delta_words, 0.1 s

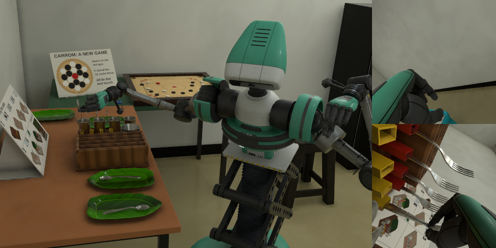R -444 639 1778, -94 22 -26, 26 -2 -97, 0, tips 15 37 124, 16 56 126, 7 43 68, -10 41 61, -22 40 55. L 447 466 1178, -31 88 -36, 57 48 67, 8, tips 15 -30 125, 15 -63 126, 7 -44 74, -10 -40 66, -21 -39 59. Base. Camera 816, 2 36 93, 100 -4 0

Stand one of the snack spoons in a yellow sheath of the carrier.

R right 1 down 11 near 1 tipaway 2 tipright 8t501506498i501495498m500500501r500500500l501499500 L right 0 open 1t500500500i500499500m500500500r500500500l500500500 B500500500
